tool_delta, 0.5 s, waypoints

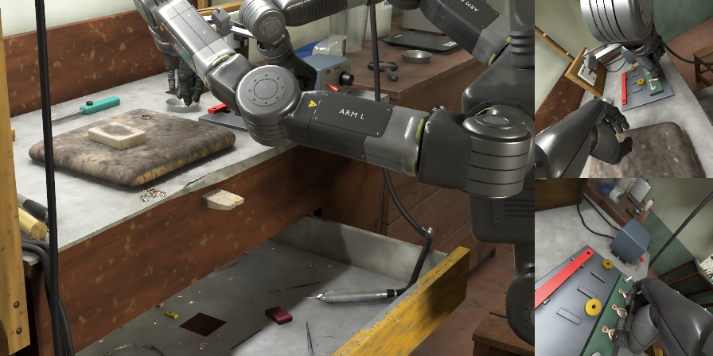R 48 514 1703, 1 100 -7, 59 5 81, 12, tips 18 27 107, 18 66 108, 7 42 68, -10 41 61, -22 40 54. L -134 455 1587, 0 100 0, -25 0 -97, 14, tips 16 -35 122, 21 -64 124, 4 -65 124, -12 -68 122, -28 -70 109. Base. Camera 1458, 1 36 93, 100 -2 0

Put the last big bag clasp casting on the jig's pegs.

R499500484500500500501t499500500i500501500m500501505r500500503l500500505 L500500500500500499511t499509503i500497501m500499501r500500500l500500500 B500500500
